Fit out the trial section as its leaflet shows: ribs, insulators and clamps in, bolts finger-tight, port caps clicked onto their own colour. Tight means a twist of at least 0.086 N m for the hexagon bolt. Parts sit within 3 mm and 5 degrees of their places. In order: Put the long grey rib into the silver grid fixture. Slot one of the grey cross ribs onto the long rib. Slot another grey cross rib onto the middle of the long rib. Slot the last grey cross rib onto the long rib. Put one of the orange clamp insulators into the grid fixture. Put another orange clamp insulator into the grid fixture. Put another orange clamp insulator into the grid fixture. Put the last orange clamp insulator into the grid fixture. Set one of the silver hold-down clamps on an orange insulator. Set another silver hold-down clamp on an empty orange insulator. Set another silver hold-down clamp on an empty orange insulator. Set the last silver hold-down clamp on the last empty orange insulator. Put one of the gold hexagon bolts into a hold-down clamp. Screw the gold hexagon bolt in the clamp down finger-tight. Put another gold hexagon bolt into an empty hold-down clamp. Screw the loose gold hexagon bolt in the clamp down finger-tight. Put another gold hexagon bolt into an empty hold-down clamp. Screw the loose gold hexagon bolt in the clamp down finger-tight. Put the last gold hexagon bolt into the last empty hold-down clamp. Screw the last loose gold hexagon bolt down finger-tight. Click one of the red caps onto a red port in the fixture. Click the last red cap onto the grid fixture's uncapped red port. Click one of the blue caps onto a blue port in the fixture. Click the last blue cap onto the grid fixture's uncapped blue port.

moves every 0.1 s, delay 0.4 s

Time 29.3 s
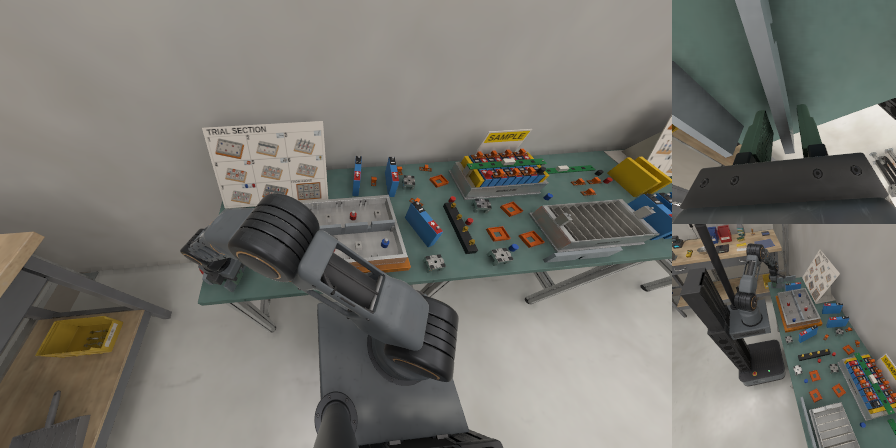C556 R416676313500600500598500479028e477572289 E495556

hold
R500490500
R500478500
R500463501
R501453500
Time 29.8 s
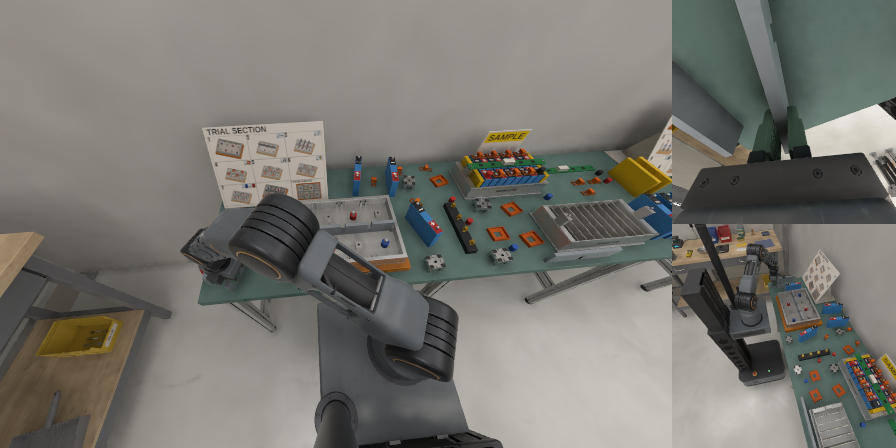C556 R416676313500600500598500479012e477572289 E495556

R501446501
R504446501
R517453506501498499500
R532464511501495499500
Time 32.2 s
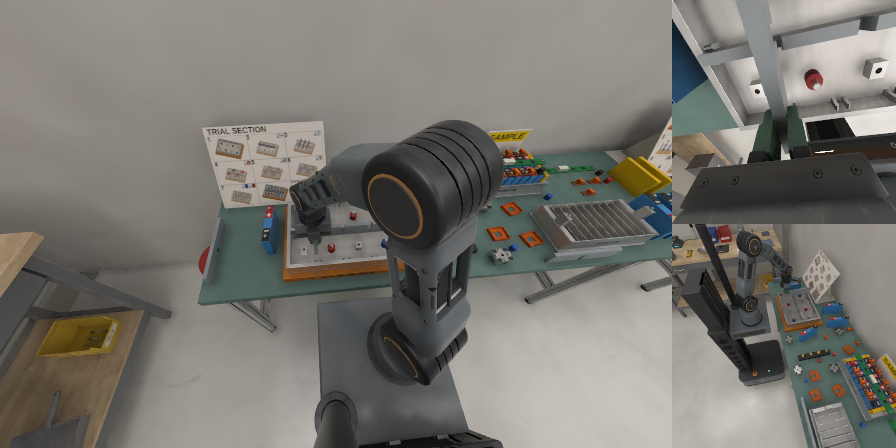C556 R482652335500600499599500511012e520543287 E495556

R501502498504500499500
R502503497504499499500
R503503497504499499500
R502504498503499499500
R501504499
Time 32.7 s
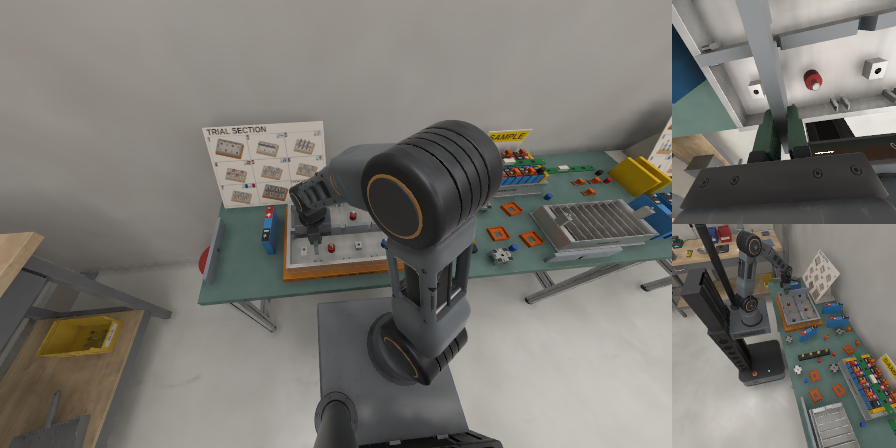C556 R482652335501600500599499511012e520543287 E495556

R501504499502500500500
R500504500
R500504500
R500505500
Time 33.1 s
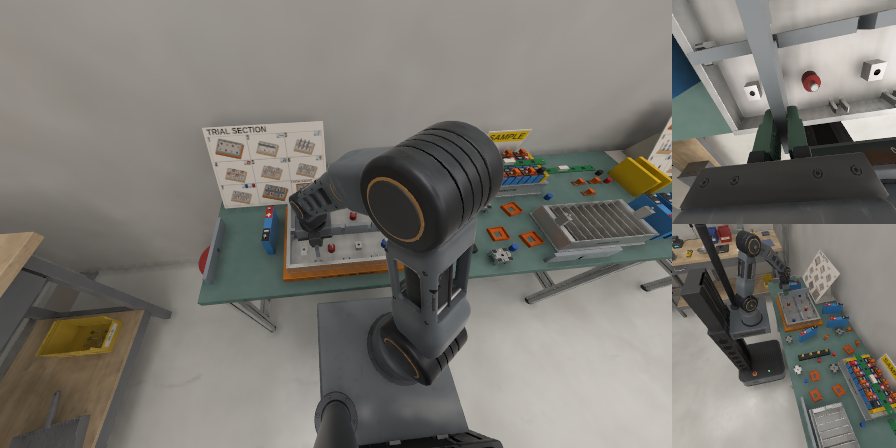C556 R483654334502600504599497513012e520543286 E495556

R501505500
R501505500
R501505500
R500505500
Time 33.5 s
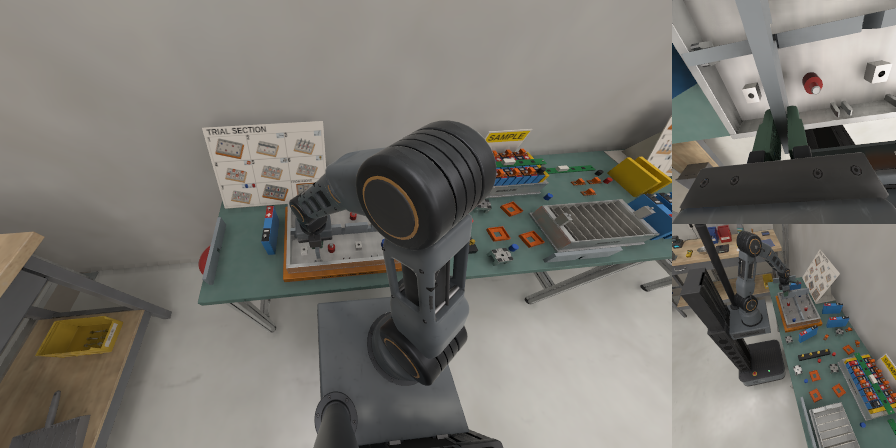C556 R483656334502600504599497512012e519544287 E495556

R500505500
R500499500
hold
hold
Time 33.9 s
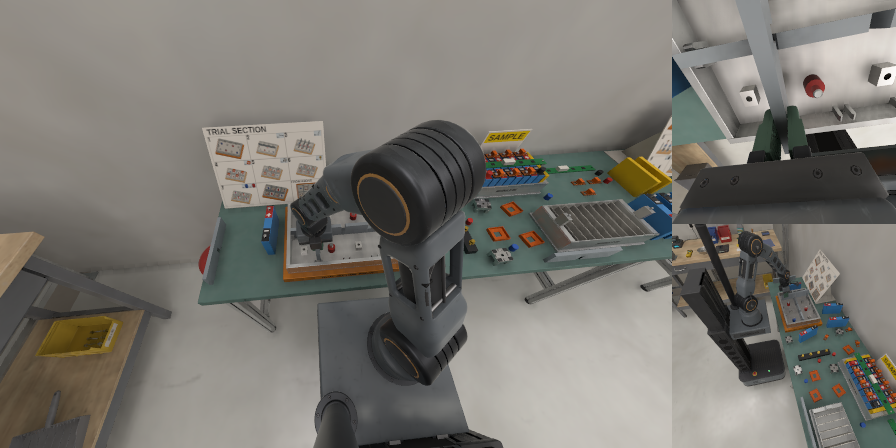C556 R483659334502600504599498513012e517545289 E495556

hold
hold
hold
R500495501
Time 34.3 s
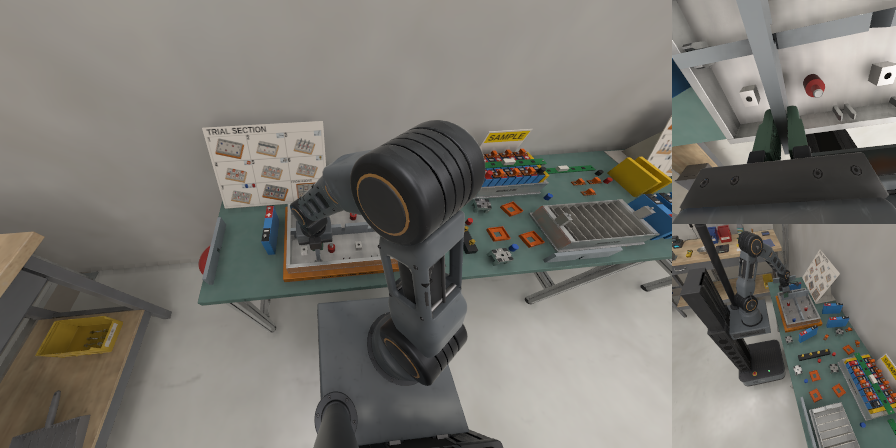C556 R483659333502600504599498512012e517545289 E495556

R500493501
R501494500
hold
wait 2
R500499500500501500500
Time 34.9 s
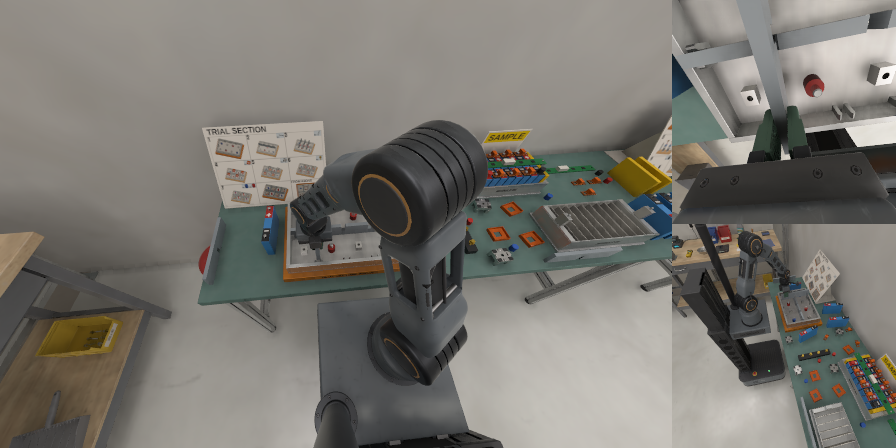C556 R483658334502600504599497512012e518544288 E495556

R501499499499501501500
R501501499
R501503500
R500505500
R500505501
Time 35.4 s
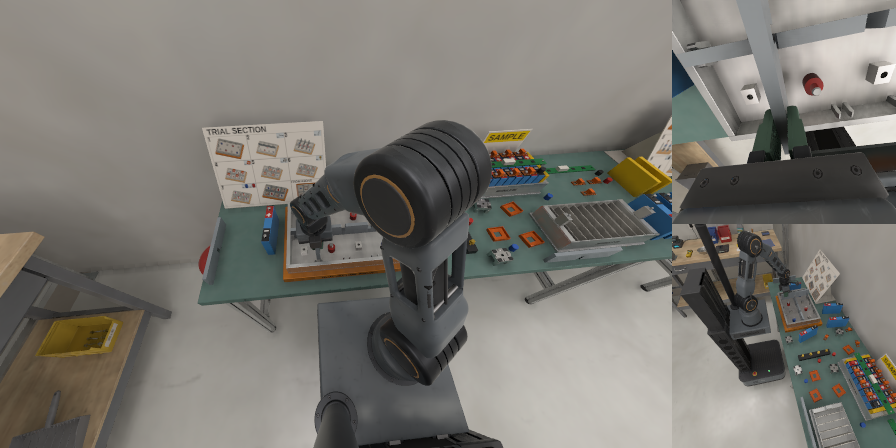C556 R483657333502600504599498512012e518544288 E495556

R501505500
R501505500
R500499500501500500500
R501498500499500499500
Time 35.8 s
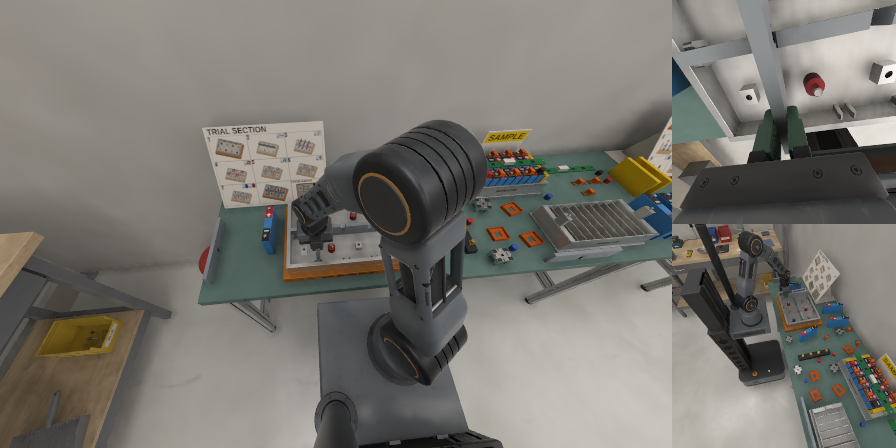C556 R483659333501600503599499512012e518545289 E495556

hold
hold
hold
hold
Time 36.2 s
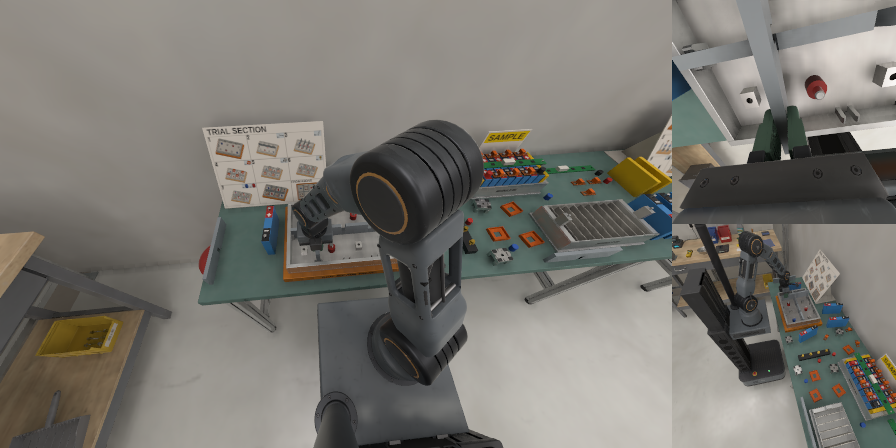C556 R483660333500600505599499511012e517545289 E495556

R501496499
R501494499
R501495500500500500500
hold
R500498501
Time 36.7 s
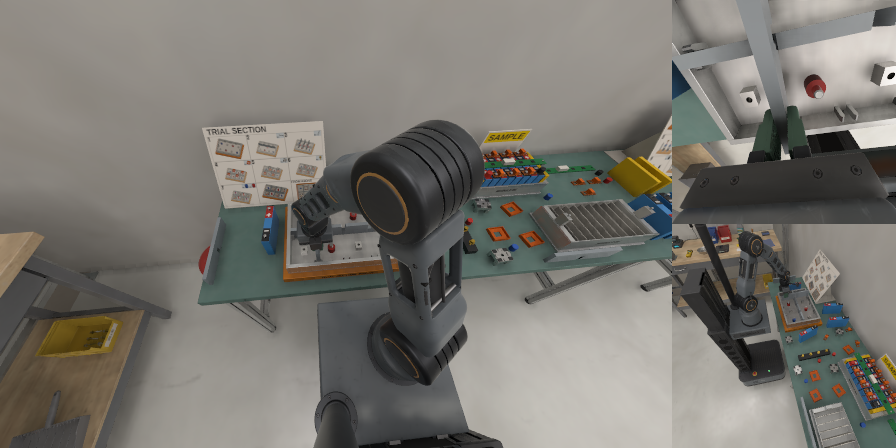C556 R483659333501600504599499511012e517545289 E495556

hold
hold
hold
R501499500500501500500
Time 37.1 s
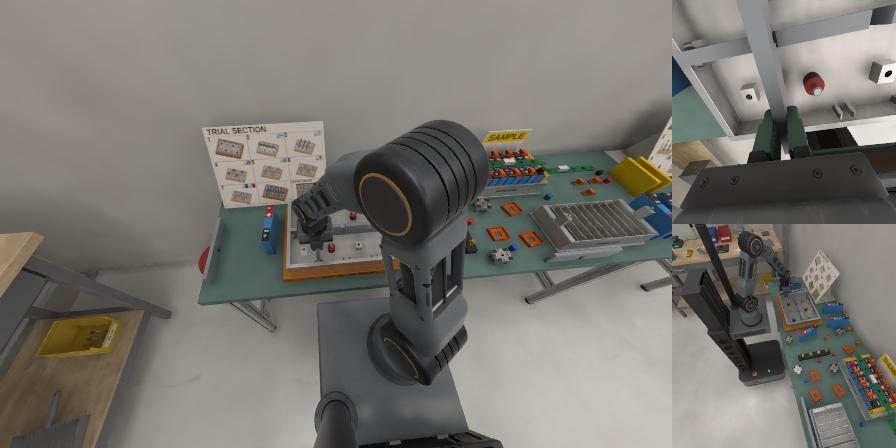C556 R483658333501600502599499512012e518544289 E495556

R500499499499501500500
R501501498499502499500
R501503499
R501505499
R501506499
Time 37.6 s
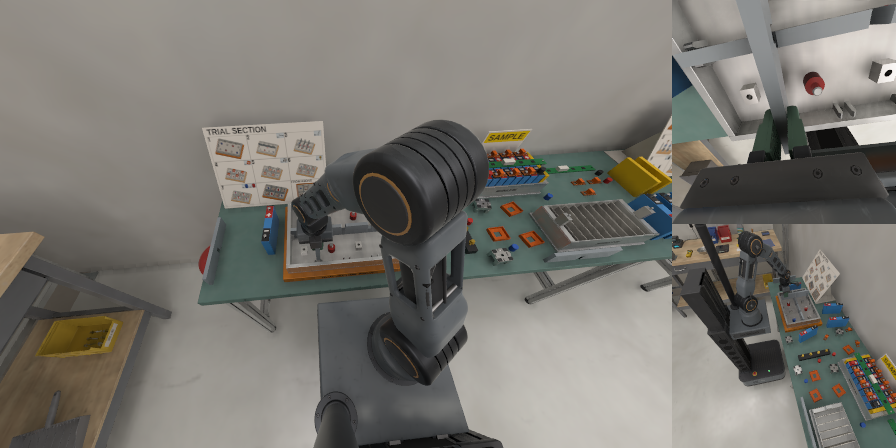C556 R483658333501600502599499511012e518544289 E495556

R501507499
R501507499
R501507500
R501507500
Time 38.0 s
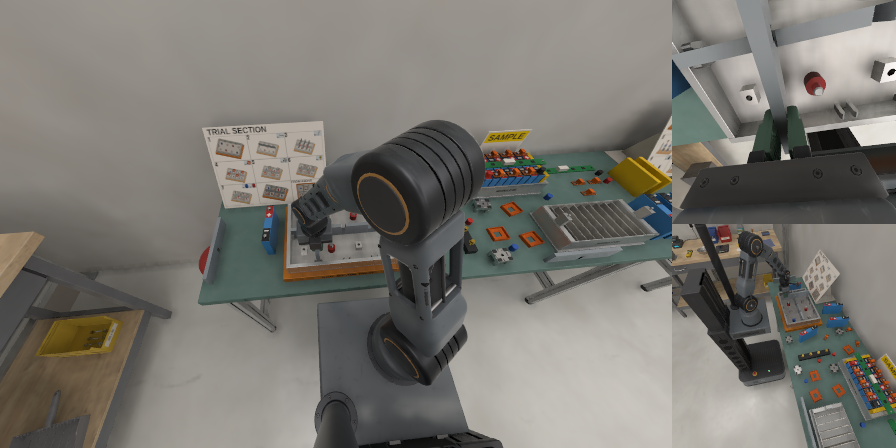C556 R483659333501600503599499510012e517545289 E495556

R500498500501500500500
hold
hold
hold
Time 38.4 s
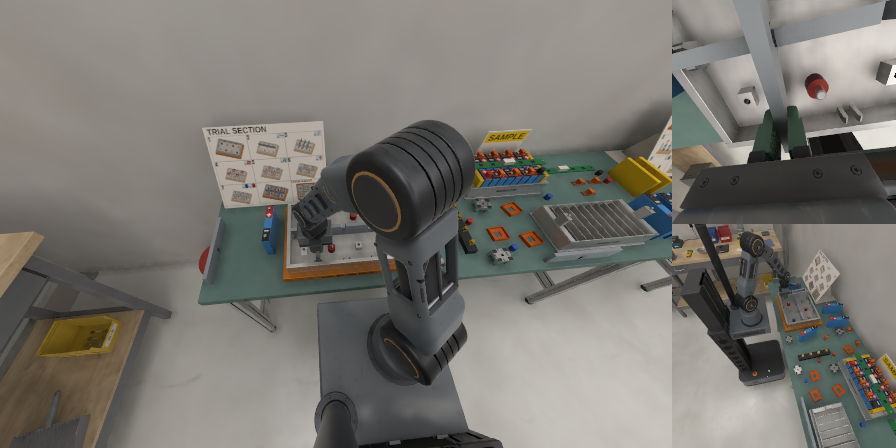C556 R483662333501600503599499510012e516545291 E495556

hold
hold
R500494500500500500500
R500489500499500500500
R500487499498500500500
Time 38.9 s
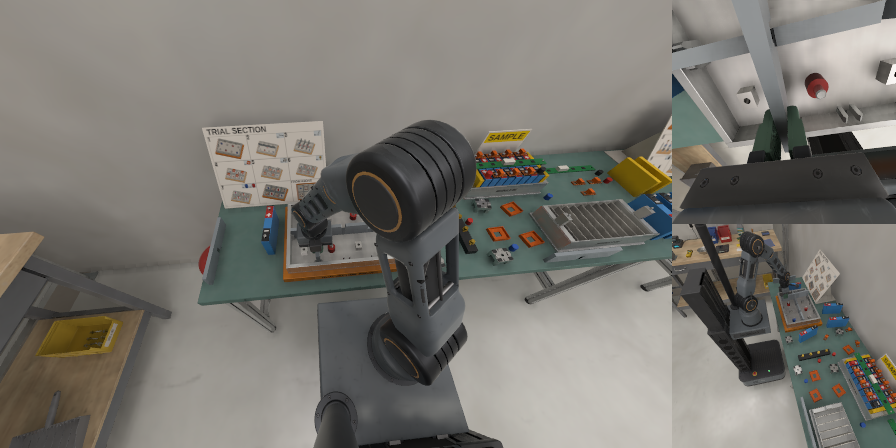C556 R483662333501600503599499510012e516545290 E495556

R500488499498500501500
R500488499498499501500
R500488499498499500500
R500492499
hold
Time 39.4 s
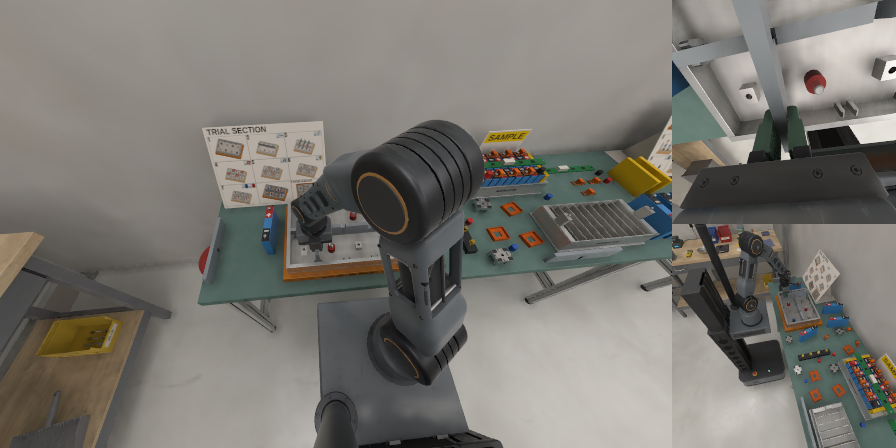C556 R483658332501600500599499510012e518545289 E495556

hold
hold
R500500500499500500500
R500500501498500501500
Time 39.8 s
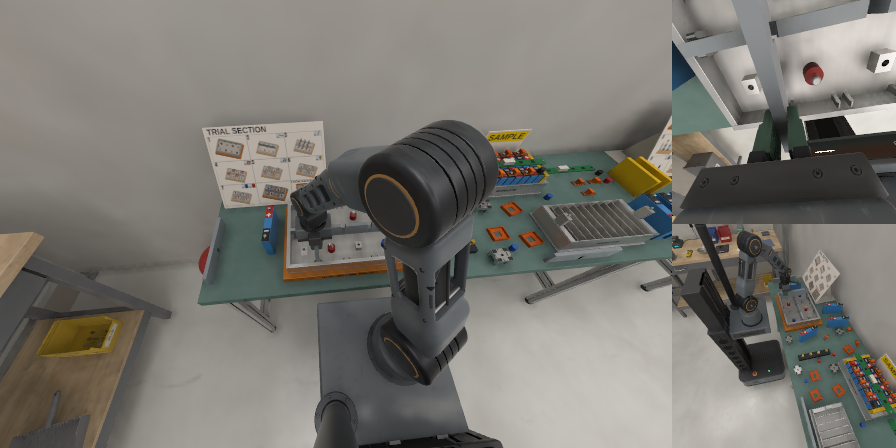C556 R483654332501600496599499511012e519544287 E495556

R500502501
R501504500
R501505500
R500505500
R500505500
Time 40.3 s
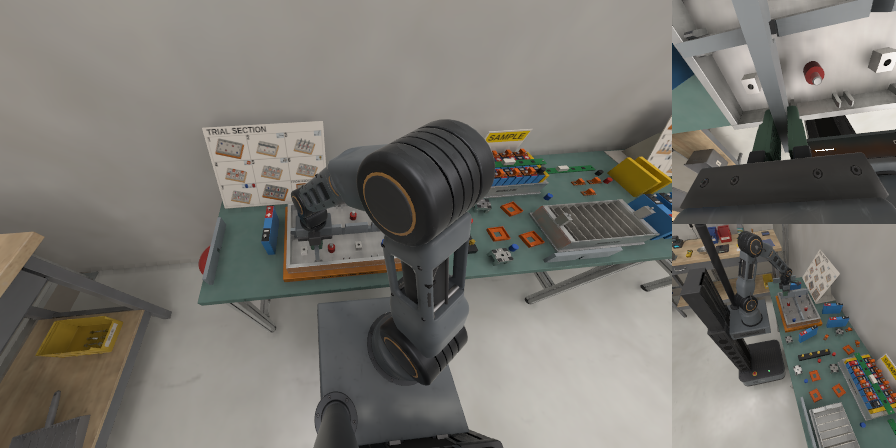C556 R483655332500600494599500511012e519544288 E495556

R500504500
R500504500
R500504500
R500505500
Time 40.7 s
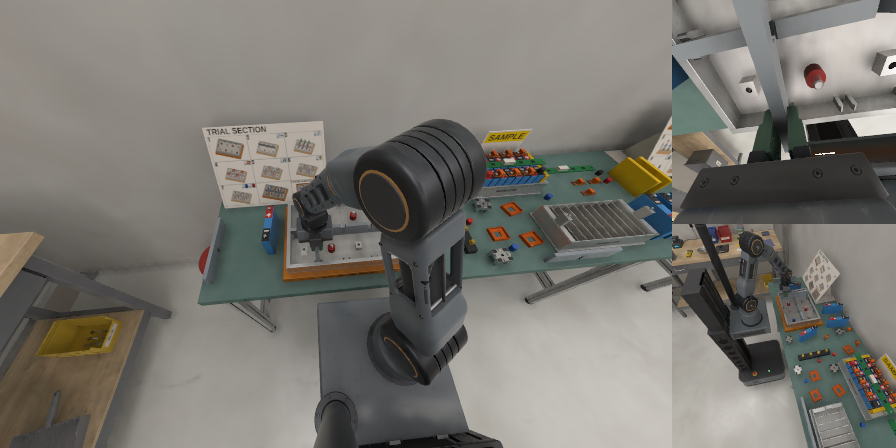C556 R483657332500600494599500511012e518545290 E495556

R500505500
R500505500
R500504501
R500504501
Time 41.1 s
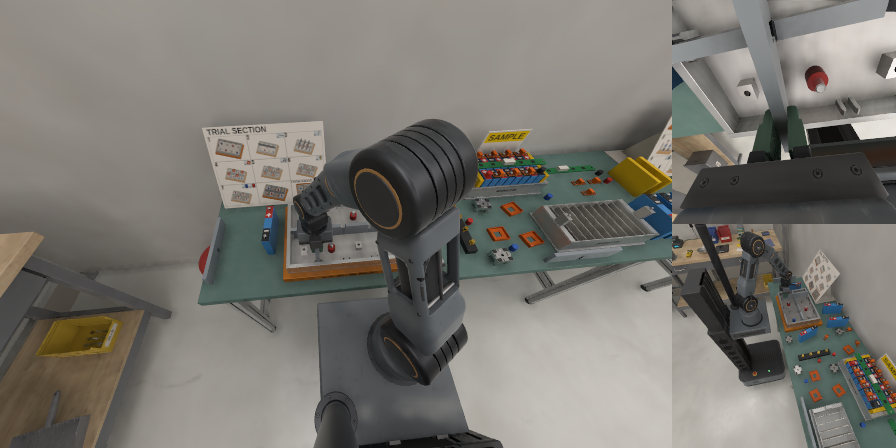C556 R483660332500600494599500511012e517545291 E495556

R500505500
R500505500
R500505500
R500504501501500500500
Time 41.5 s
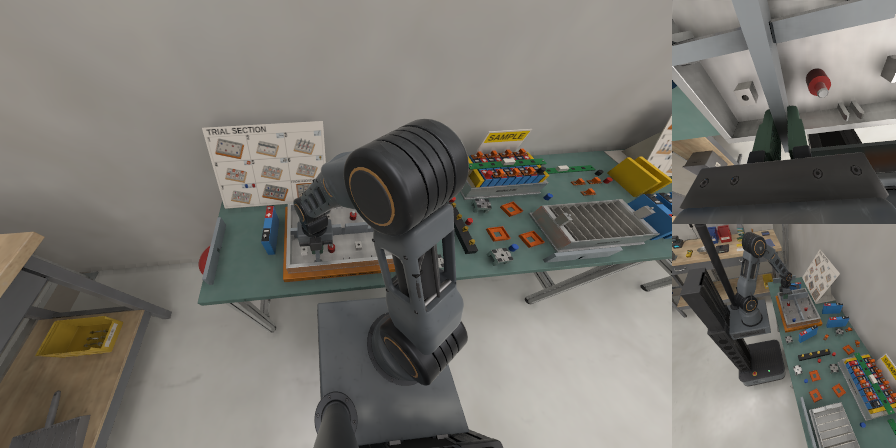C556 R483662332500600494599500511012e516546293 E495556

R500504500
R500504500
R500505500
R500504500
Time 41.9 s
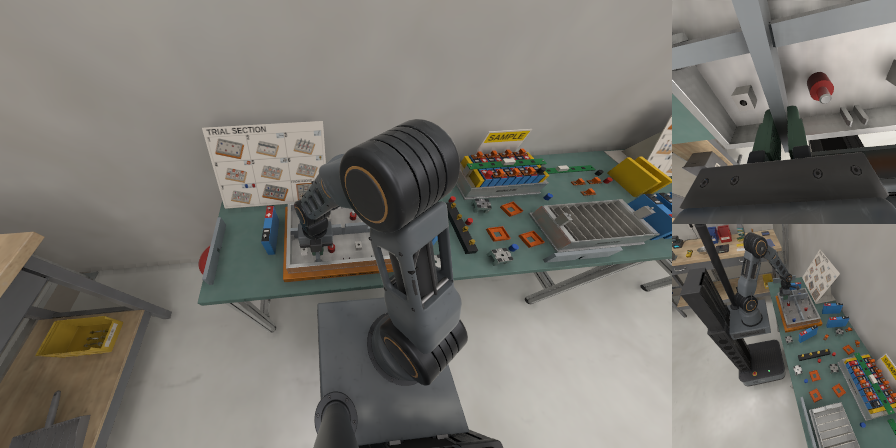C556 R483665332500600494599500511012e514547294 E495556

R500499500
hold
hold
hold
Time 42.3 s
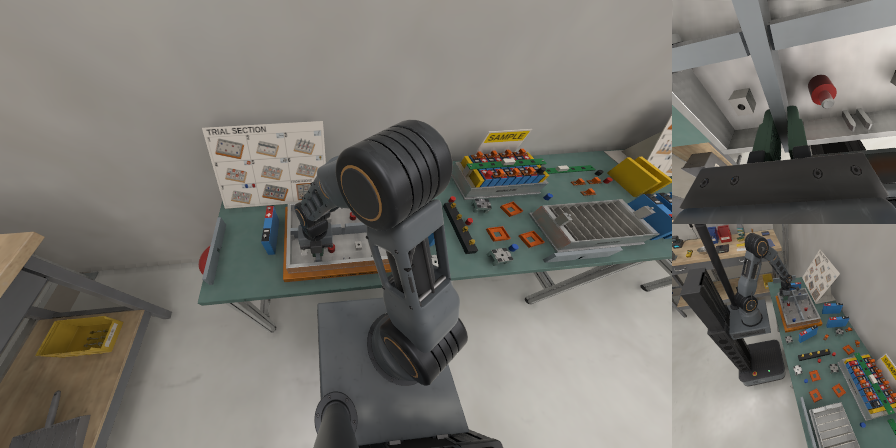C556 R483667332501600494599500511012e513548296 E495556

hold
hold
R500500500500500500514
hold
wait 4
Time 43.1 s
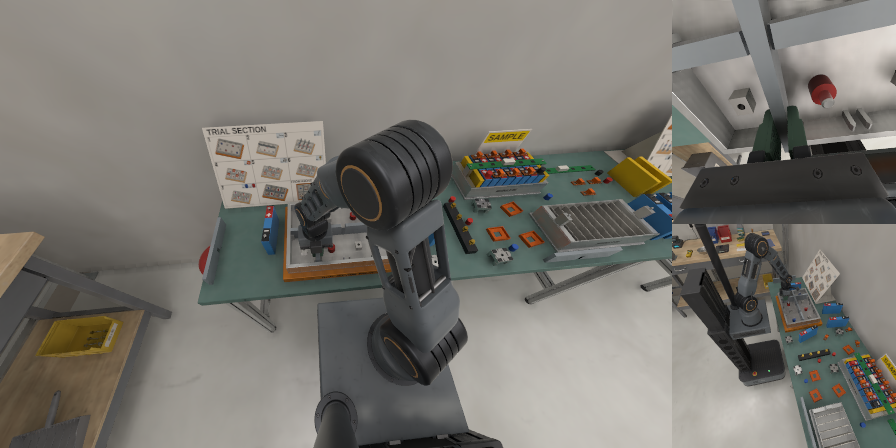C556 R483667332501600494599500511012e513548296 E495556

R500499501
R500490500
R498480500500500500514
R487471498
R472469497501500500500
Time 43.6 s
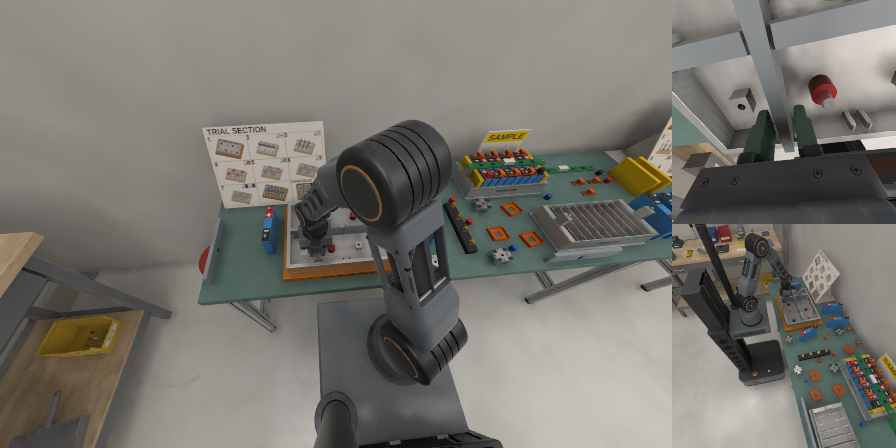C556 R483667332501600494599500511026e513548296 E495556

R458476496
R450486495501500500500
R445494496
R444498495501500500500
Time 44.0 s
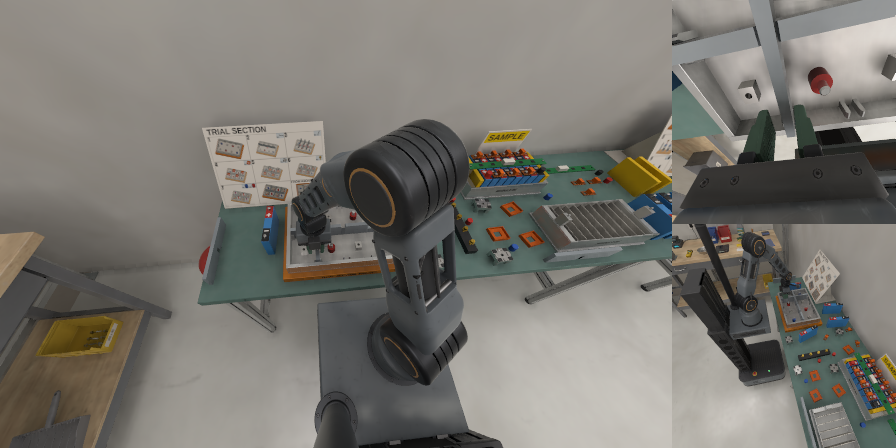C556 R480659332500600494599500511026e516546291 E495556

R444500495
R444501494501500501500
R443501495
R443501495501501501500
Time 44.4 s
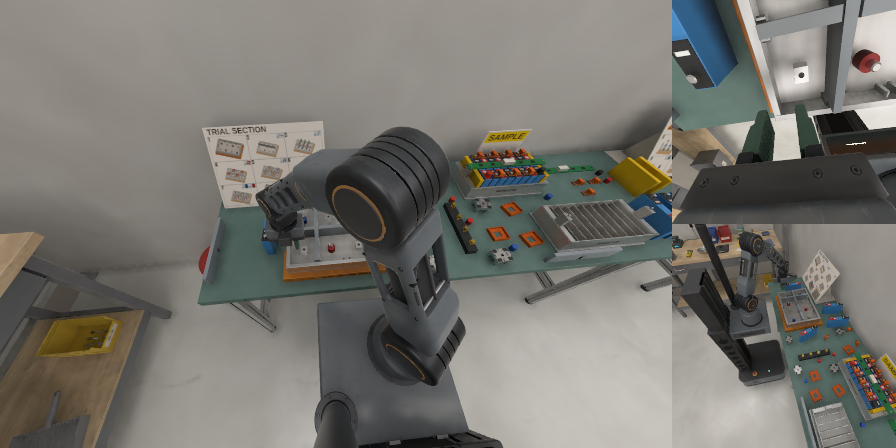C556 R461652330501600495599500511033e509547289 E495556

R444500495501501501500
R444500495501500501500
R444502495501500501500
R444506496501500501500
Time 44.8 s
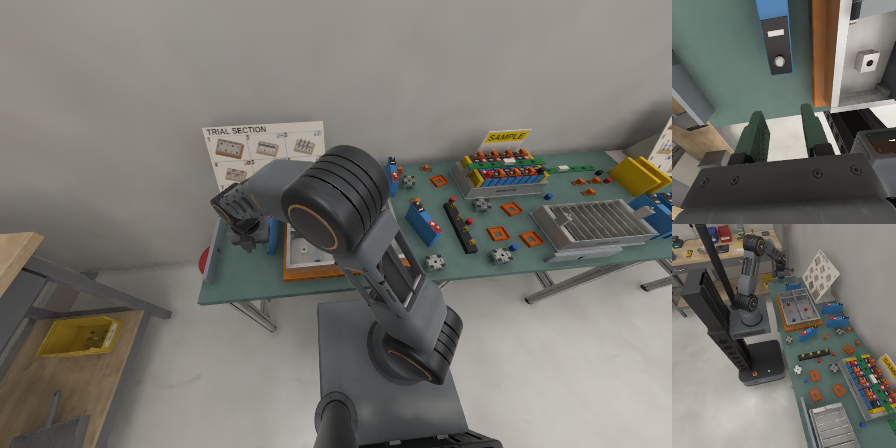C556 R437652327501600497599499511040e496555291 E495556

R449514496501500501500
R455522496501500501500
R471526498
R486525500501500501500
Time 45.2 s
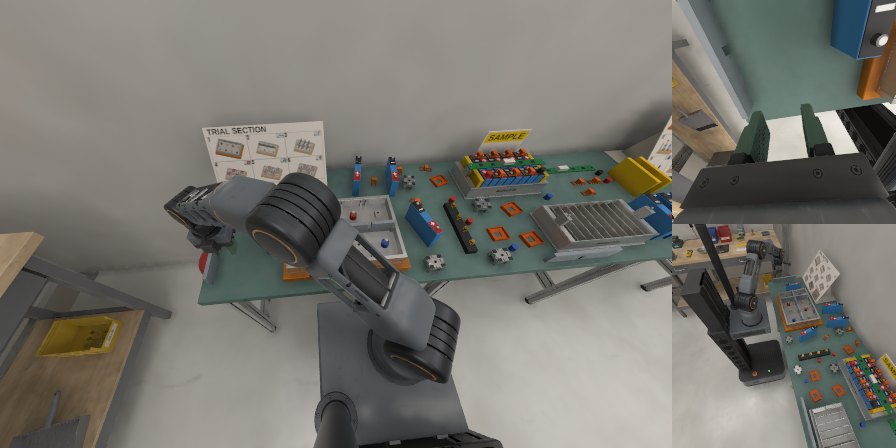C556 R414652324501600498599500510040e483567292 E495556

R496516501
hold
hold
hold
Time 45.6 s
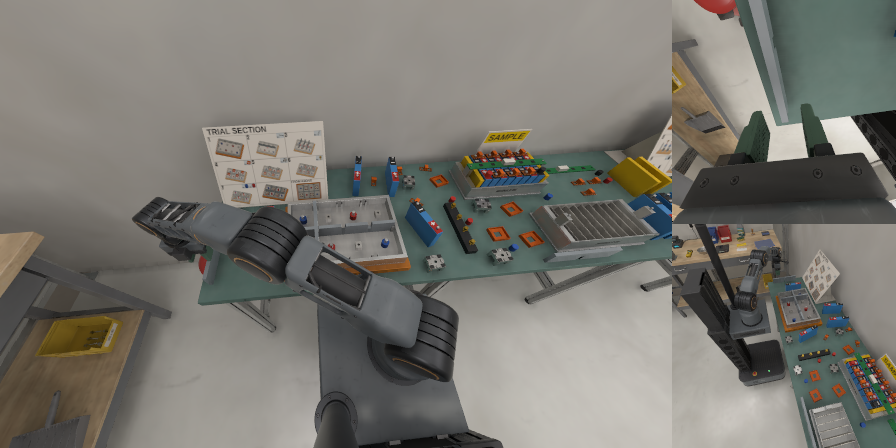C556 R396659322500600500599500510040e471585292 E495556

R501508501500500500492
R501517500
R501523500
R500524500
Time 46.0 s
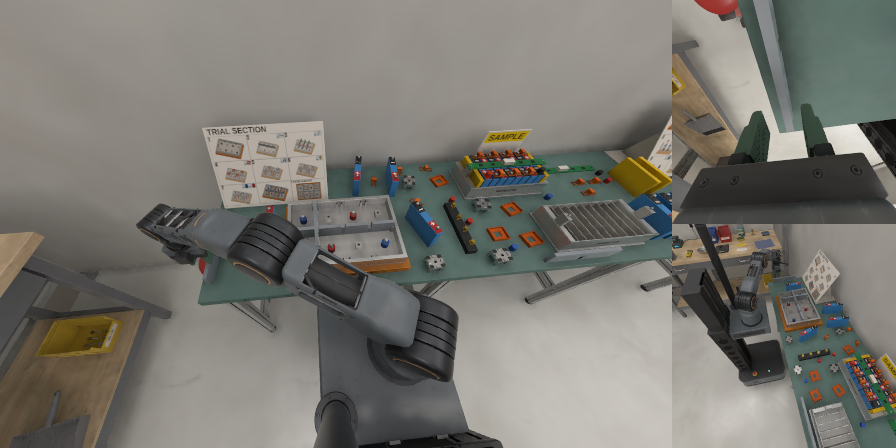C556 R394664322500600500599500510040e470587293 E495556

R500520500
R501515500
R500507500
hold
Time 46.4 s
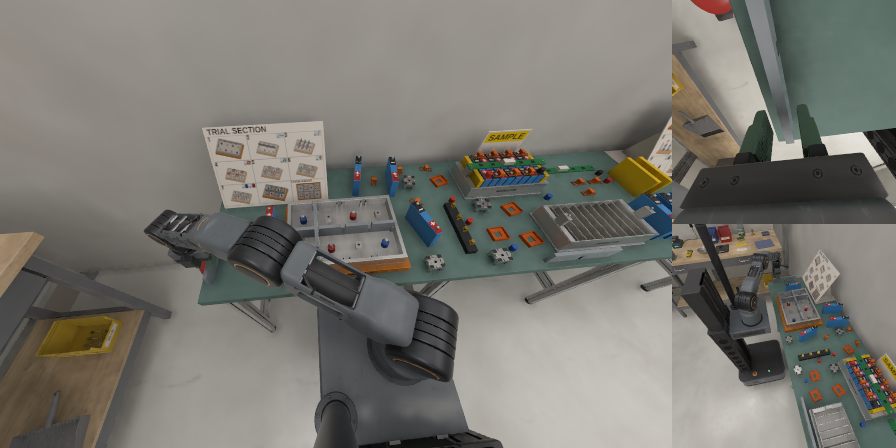C556 R395671322500600500599500510032e469590293 E495556

R500500500
R501500500500500500468
hold
hold
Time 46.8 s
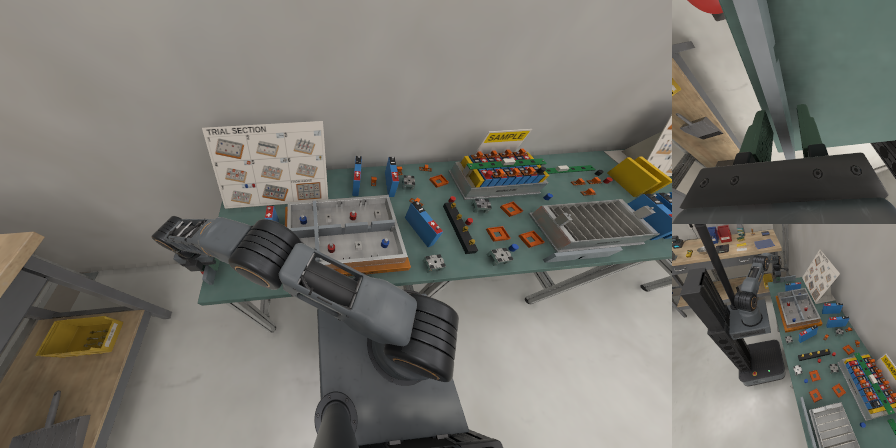C556 R395676322500600500599500510032e468593293 E495556

hold
hold
hold
hold
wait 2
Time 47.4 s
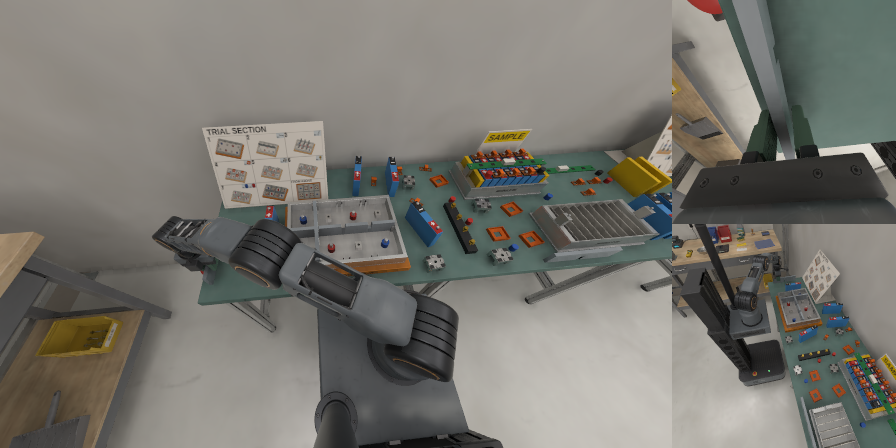C556 R395676322500600500599500510017e468593293 E495556

hold
R500489500
R500476500
R500459500500500500500
R504449500
R515447502
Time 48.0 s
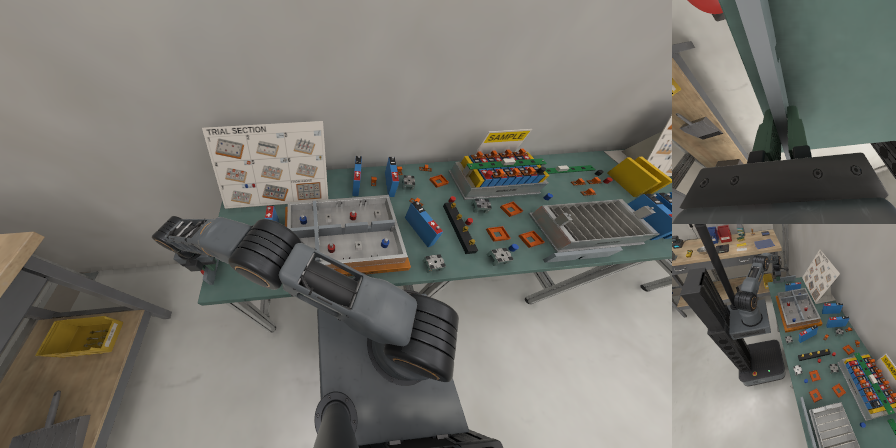C556 R395676322500600500599500510012e468593293 E495556

R528452505
R542464507
R550476507
R555485507
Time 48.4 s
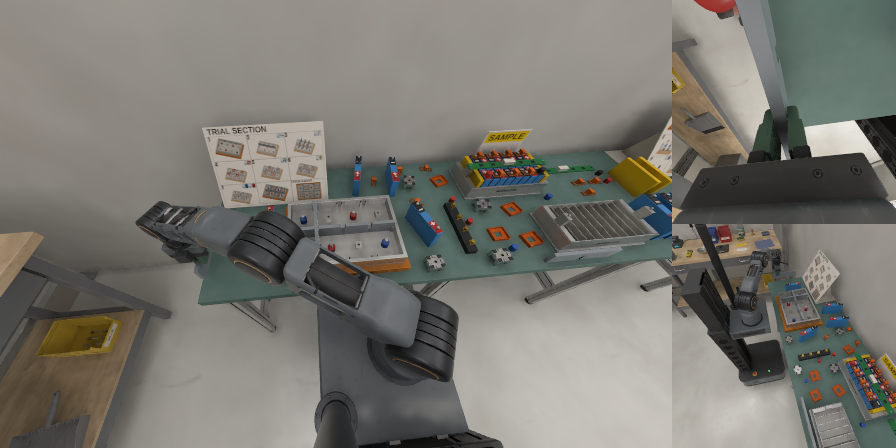C556 R396659322500600499599500510012e471586293 E495556

R557490507
R558495508
R558498508
R558499508
